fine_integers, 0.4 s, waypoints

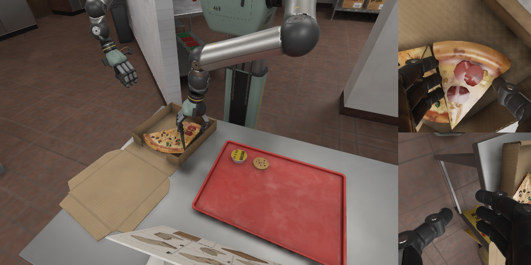R 478 -313 1016, 1 43 -90, 1 90 43, 29, tips 0 -25 145, 23 23 146, 0 22 146, -23 22 147. L 486 48 917, 9 -14 -99, -56 81 -17, 64, tips 0 45 145, 23 -40 147, 0 -37 146, -23 -33 146. Base. Camera 1025 494 1526, -59 -45 -67, -58 81 -3
47756,-31253,101616,154,30597,6863,2915,0,-2451,14469,2303,2261,14629,0,2234,14611,-2303,2229,14690,48575,4792,91698,-9219,29422,-2525,6432,0,4527,14459,2303,-4047,14654,0,-3676,14632,-2303,-3345,14592,0,0,0

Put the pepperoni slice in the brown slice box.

47744,-31368,101594,159,30594,6862,2995,0,-2505,14486,2303,2285,14616,0,2266,14620,-2303,2221,14653,48567,4815,91298,-9201,29415,-2525,4928,0,3791,14450,2303,-3446,14637,0,-3267,14609,-2303,-3169,14561,-3,-2,2
